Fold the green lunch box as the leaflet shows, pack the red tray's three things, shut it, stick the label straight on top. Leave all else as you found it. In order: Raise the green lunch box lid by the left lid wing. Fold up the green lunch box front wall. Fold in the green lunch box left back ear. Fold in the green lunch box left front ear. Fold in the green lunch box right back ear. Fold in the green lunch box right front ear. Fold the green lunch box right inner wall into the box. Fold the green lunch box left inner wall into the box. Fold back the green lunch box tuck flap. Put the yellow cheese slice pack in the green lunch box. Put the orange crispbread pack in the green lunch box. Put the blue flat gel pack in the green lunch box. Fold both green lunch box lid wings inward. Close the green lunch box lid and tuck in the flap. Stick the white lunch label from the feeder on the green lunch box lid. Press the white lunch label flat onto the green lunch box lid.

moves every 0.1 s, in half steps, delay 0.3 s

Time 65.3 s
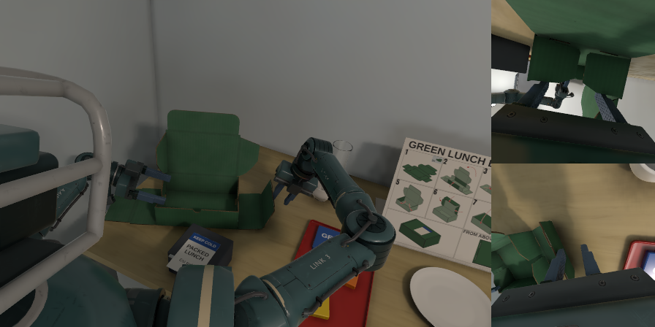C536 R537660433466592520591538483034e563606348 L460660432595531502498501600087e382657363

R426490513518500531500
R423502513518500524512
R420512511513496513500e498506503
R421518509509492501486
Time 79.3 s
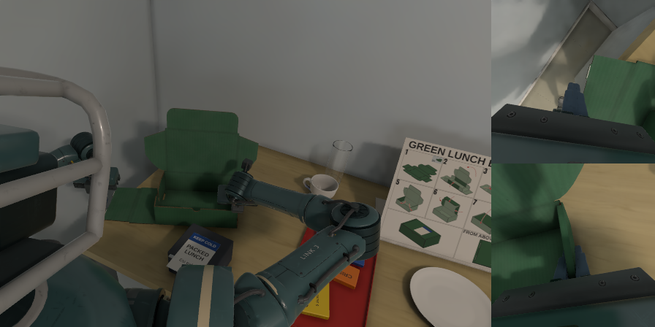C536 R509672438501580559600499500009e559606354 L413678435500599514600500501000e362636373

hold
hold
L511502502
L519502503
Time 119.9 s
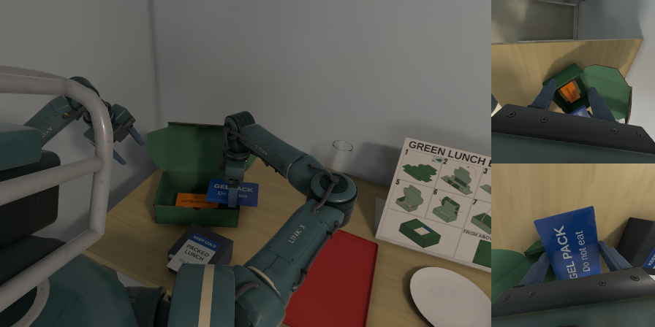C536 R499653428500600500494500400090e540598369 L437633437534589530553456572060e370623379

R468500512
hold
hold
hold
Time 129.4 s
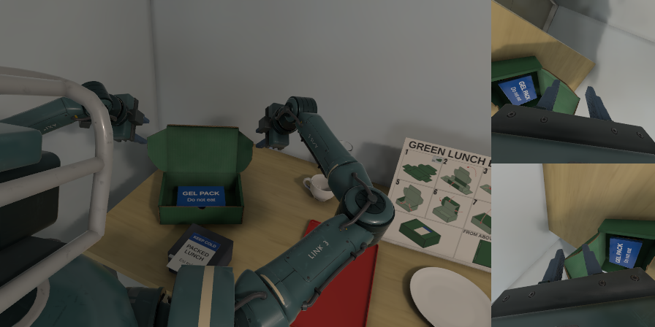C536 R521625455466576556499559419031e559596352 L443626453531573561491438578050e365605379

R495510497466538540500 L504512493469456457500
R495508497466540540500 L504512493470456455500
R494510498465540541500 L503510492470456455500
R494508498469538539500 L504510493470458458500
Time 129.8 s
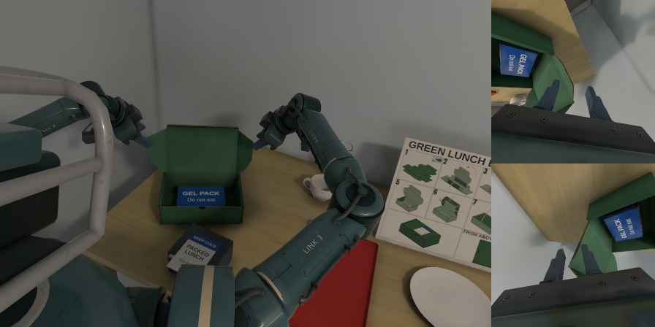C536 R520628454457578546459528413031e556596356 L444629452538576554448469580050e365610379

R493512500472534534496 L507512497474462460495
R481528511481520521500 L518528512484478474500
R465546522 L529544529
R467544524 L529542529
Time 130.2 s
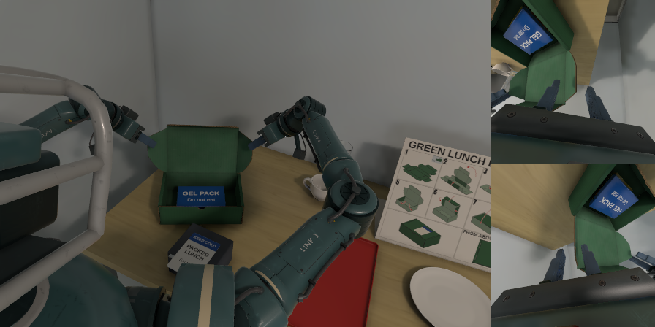C536 R518630454447575540433491427031e554597358 L444631450545574550421508561050e364616379

R479530517503502499492 L518528520502498501493
R488514507501508498500 L509514508501492503500
R493506503501516496489 L506506502499484504487
R496500499501528491500 L506500494500470507500
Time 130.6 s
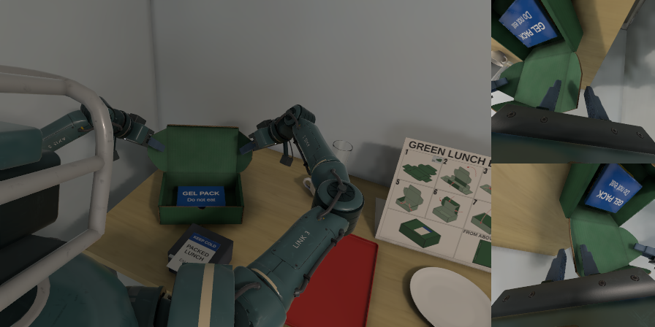C536 R512638458444574539429483431023e551601362 L450639455548573549418516555040e369620379

R494498494502538489500 L511496488500460510490
R493496493503548488497 L515494486503452514500
R490496493506552487500 L518496488503448514496
R488498492506550487505e492446494 L519496489504448512500
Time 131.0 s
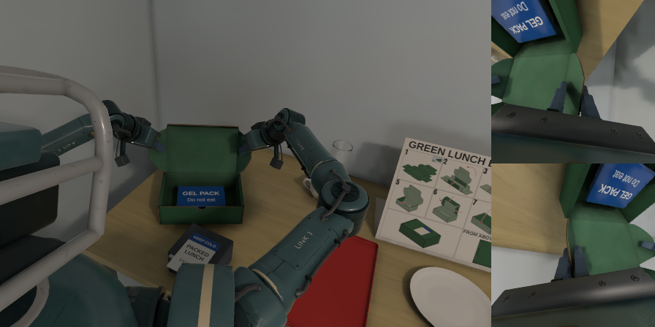C536 R510639458458576549416488447007e554598359 L451640455533575557408512536019e375618380

R488498492505548489500 L517498492504450512495
R487498494505546489500 L518498495504452512500
R491498496506542492500 L516500498505458511497
R494498498503528495500 L511500498503474507500
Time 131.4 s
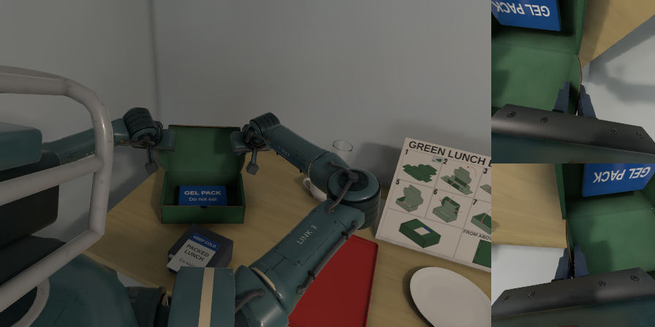C536 R509639456487576563402498482006e552587357 L456639452501575566400502499011e390613381

hold
L500500500500498500500
hold
hold
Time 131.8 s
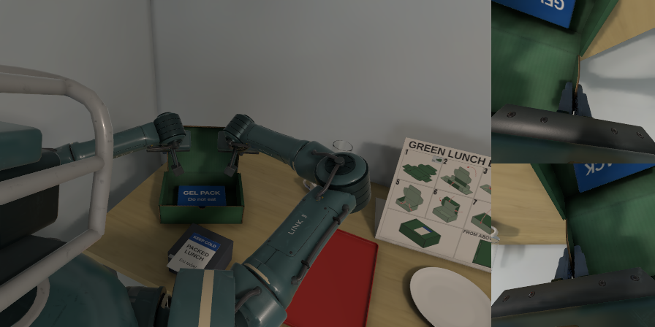C536 R508639456504575566400503503007e548584359 L458640452484574565402497479006e401611380

hold
R504492493499482504513 L498492492499520497514
R510482485499462509527 L493482481500540493528
R521468473498450511500 L481468470501550488500
R527460470500446507540 L478462465501556491540
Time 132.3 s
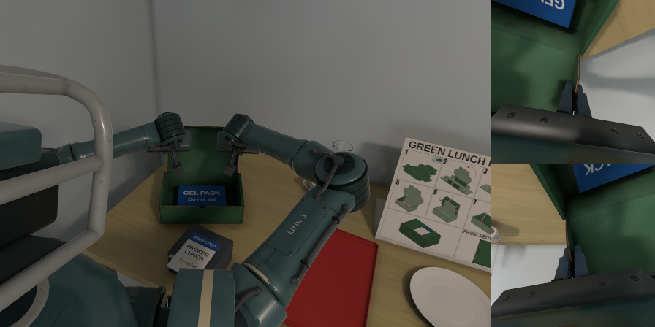C536 R507639456502575566400502501006e548584360 L458639452485574565402497480006e401611380

R525466485508446491540 L480470479504554512540
R518482502516450472540 L485482497508548532540
R512492511520452460536 L487488508512546542540
R514490512522452457500 L486490510514548543500
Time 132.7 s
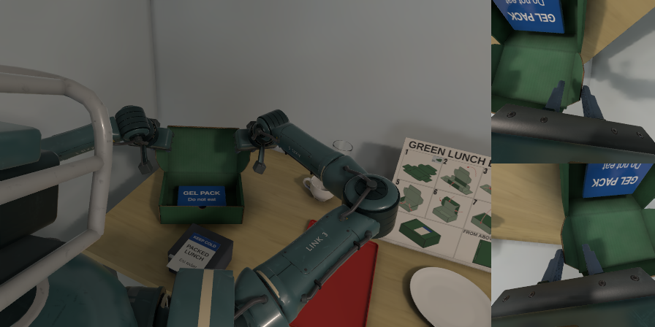C536 R512631451474574562406497465040e558588350 L454632446514573567402502518037e381613381

R512488511522450457500 L484488509515548546500
R513490509522450457500 L486488510515550546500
R512488511524450458500e501500498 L489490509515550546500
R512488511524450458500 L487488508515550546500
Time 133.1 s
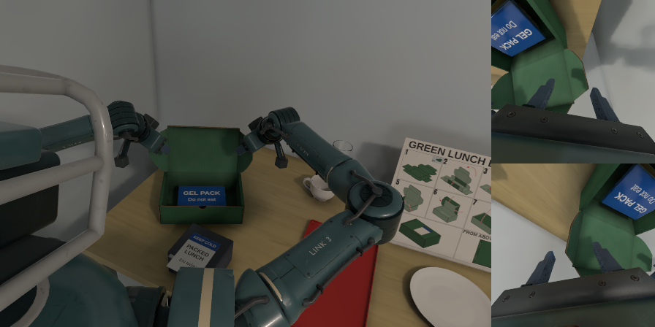C536 R515628453472572563433533433080e560591349 L451629447516571569422466553077e374606381

R512488511522450457500 L487486508515550546500
R512490511521450459500 L487488508514550543500
R510488510522450457500 L487490508516550544500
R510490510522450457500 L487490508515550546500
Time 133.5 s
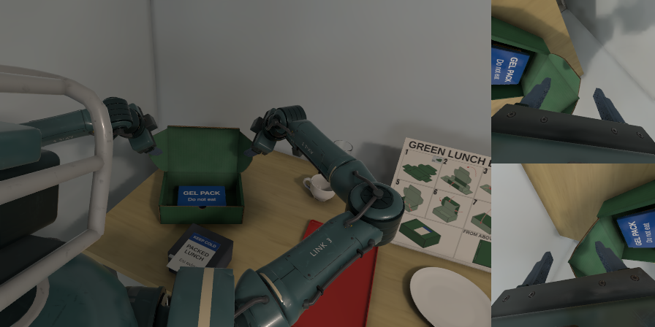C536 R518626455470570565470558424081e560591349 L448627449518569570458441569081e371602381

R512488511524450458500 L487488508515548546500
R512490511522452460500 L489488509514546543500
R510492507518462466500 L490490508513540535500
R507494504512472475500 L492494504509530526500
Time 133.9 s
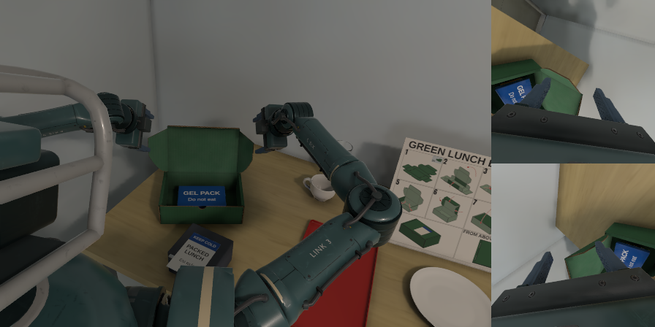C536 R520624457467569565519572433081e560593350 L446624451521568571507427568081e367598379

R503496502506484487500 L496498502503514514500
L499498502501504506500
hold
hold
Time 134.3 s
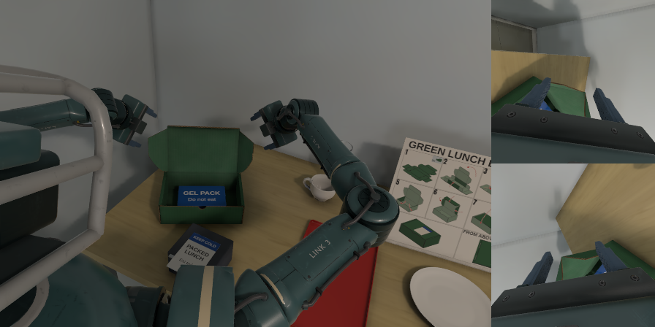C536 R522622458465568565550572451081e560594351 L444623452523567571541427555081e364595378

R486518517 L495522533
R475536534 L493542563
R468546541 L506550567
R468540536 L520540550
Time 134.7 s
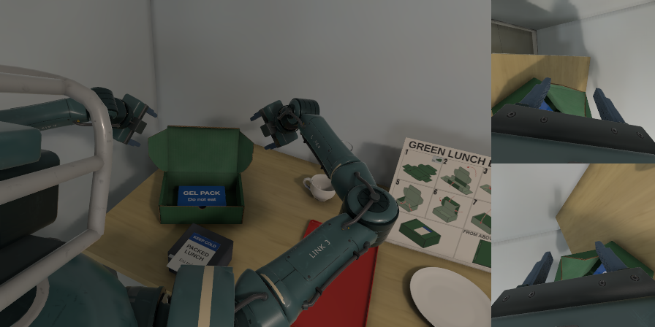C536 R521623460465568565550572452081e559595352 L443624455523567571542428555081e365595379

R468524519 L529522525
R469508503501500498500e490490508 L533506505
R469500489 L536498483
R471498475 L538496465
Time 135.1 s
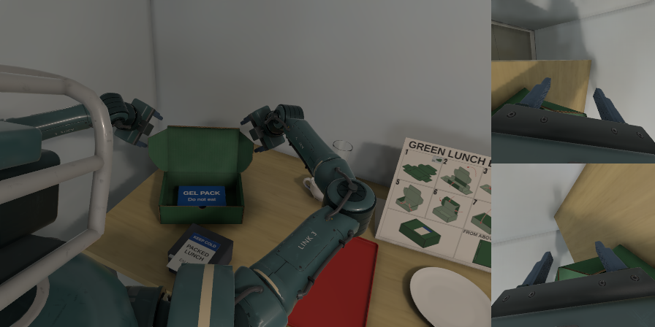C536 R514631467465568564550572452081e553597359 L446633465523567570542428555081e374600381

R478498468 L538496458
R486498467 L534496460
R491498474501500503500 L527498467
R497498483499502502500 L517498478499500497500
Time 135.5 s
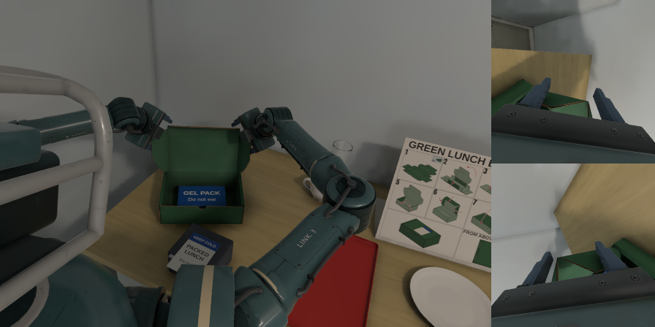C536 R508631463466568565551571452081e553595358 L453632461523567571542428555082e377600381

L508500491
R498498499499500502500
hold
hold
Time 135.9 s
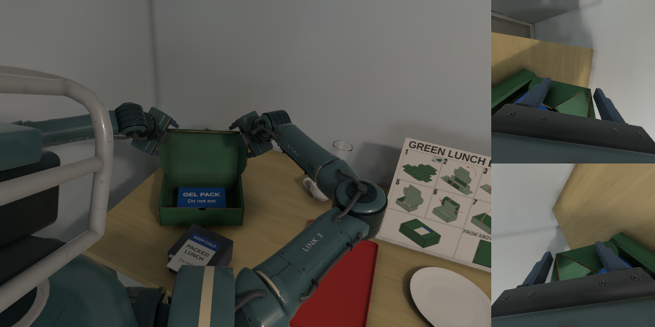C536 R507631458466568565550571451081e557594355 L458632455523567571541427555082e378599381

R500500500
R499500494500500500489 L502500494500498500489
R496504466498504503500 L510504468498496496500
R491508438498506506481 L517508439497496493485
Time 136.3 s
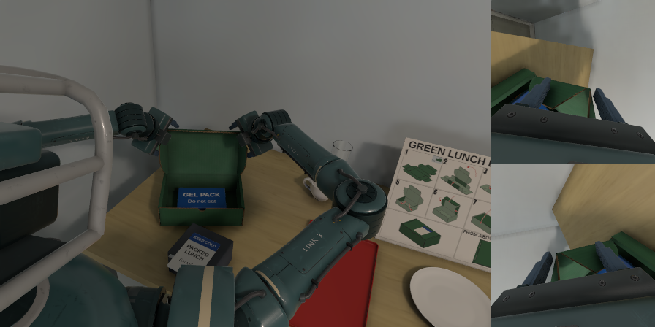C536 R507631459465568565550572451081e557594354 L458632455523567571541428555081e378599381

R490514433 L519518433
R490520443500496500491 L516524444501502503491
R495526451503490492500 L510528453502508511500
R496530452506484487494 L507538454502516516493
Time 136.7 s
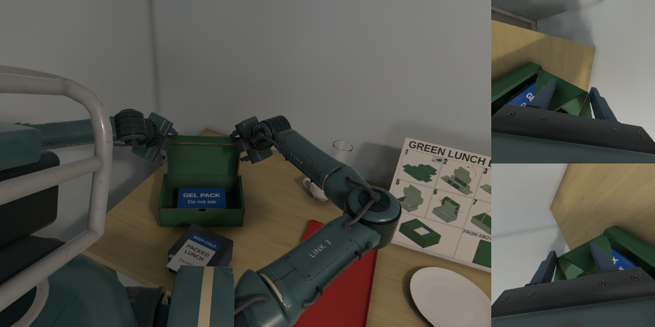C536 R507632448466568565547572450061e562594347 L461633445523567571538427556062e376599381

R500536454510480482500e520508467 L506542456504520519500e494496498
R501538460509478480500 L503546461506522523500e500500500
R506542466508478481500 L498546467507520522500e496502499
R510542475508482484504 L492544476507518519504e493508500
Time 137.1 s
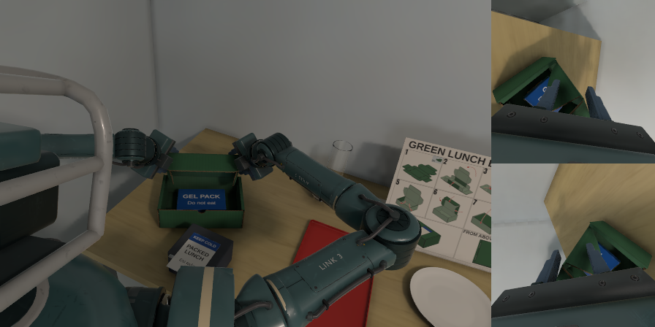C536 R506639438466568565558570458049e567596340 L462639435523567571551430550049e375599381

R511536483508482484500 L488534485507518519500e493506500
R511528491508480481500 L490528490504518519500e491498499
R508514496506488487500 L492520494503512514500
R503506499
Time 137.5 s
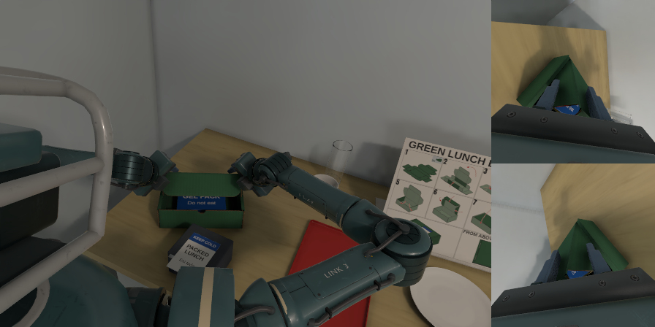C536 R508647432465568565573563473053e569599336 L461647429524566571567436537054e374599381

hold
hold
hold
hold
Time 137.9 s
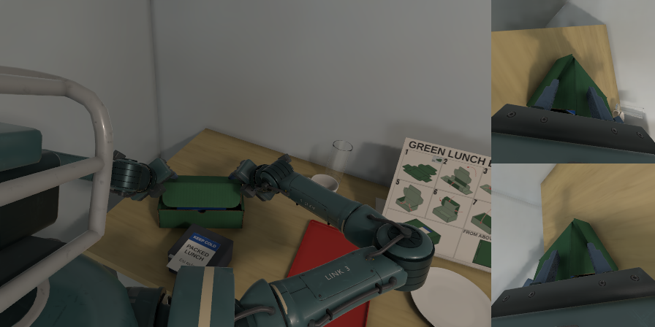C536 R509649432466568565577560479053e570600335 L461649428524566571573440532054e374599381

R516484491493506503540
R528472483485514504540
R521472480474526509540
R503484481462538513500
R495486479456546516500
R493488478454548515500
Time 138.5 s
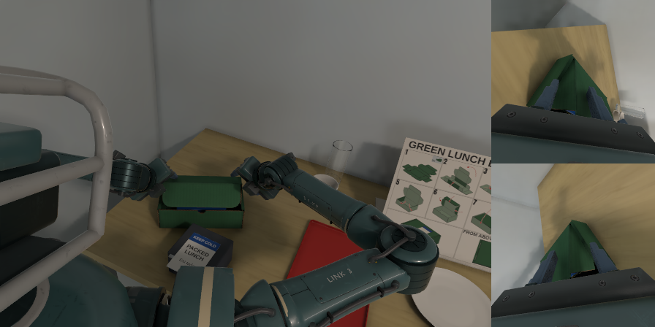C536 R513645430469572562574560469071e571598333 L461650428524566571573440532054e374599381

R494488477454548515500
R494488477454548517500e477468530
R494486477456548516500e478474529
R487484477456546516500e476478532
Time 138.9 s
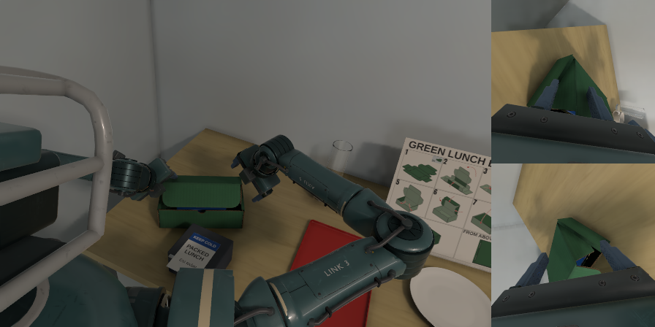C536 R512642425478587544550549428098e567593340 L461650428523567571573440532054e374599381

R463488480459536511500e468478541
R436490483464524507500e455476552 L494500501497500501460
R405494487469512503500e441476562 L468496505497500498460
R390500488474504499500e431478567 L442496514494500494460
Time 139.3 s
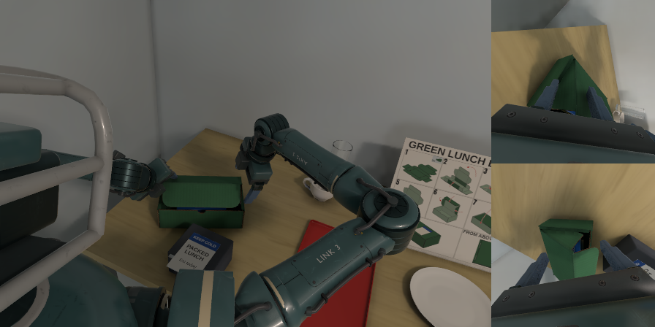C536 R510639419479596520516524404098e561587347 L461650429523567571573440533054e374599381

R402514492482500498500e441490554 L443508538484496477460
R431528495491500499500e461502536 L460524562471494461465
R465522498e482504517 L477534576464494454500
Re495502504 L490534583463494448500
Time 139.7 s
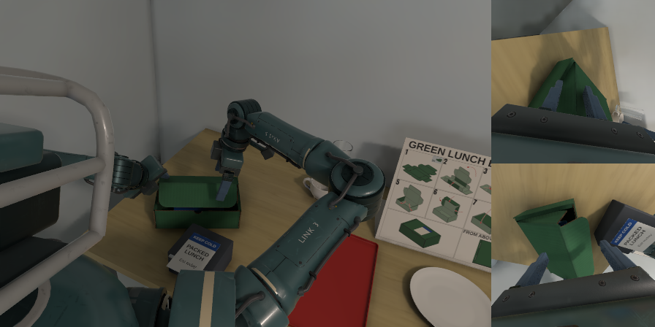C536 R492638416479598502508504400098e551584357 L454649430525568569572439534035e367599379

L509536583462492445500
L529538578465492448500
L552536566470494455500
L559532552478496465500
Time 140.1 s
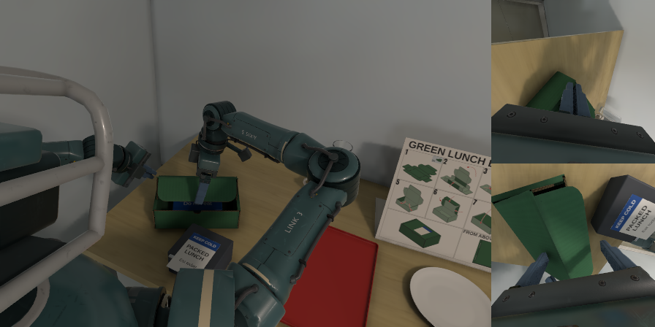C536 R483642416480598498507500400098e545584362 L448657448549571551543430556000e360612378

L543520526487498479500
hold
hold
hold
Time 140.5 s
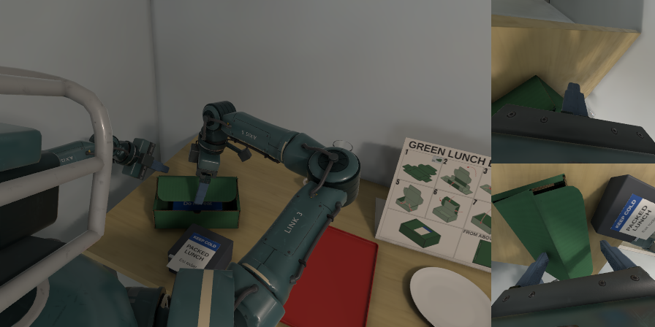C536 R483642416480598498508500400098e545584362 L458664461567563540519434572000e375624379

hold
hold
R489514502 L492504473470498499500
R477526509499498502500 L485506451443498495500
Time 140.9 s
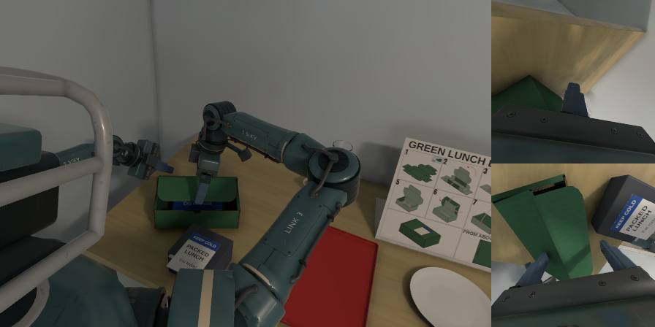C536 R483642416480598498508500400098e545584362 L458665461568562539518434573000e375624379

R479530517 L487504462456498497500
R489528527 L498504482
R498528532
R499526533 L501502496
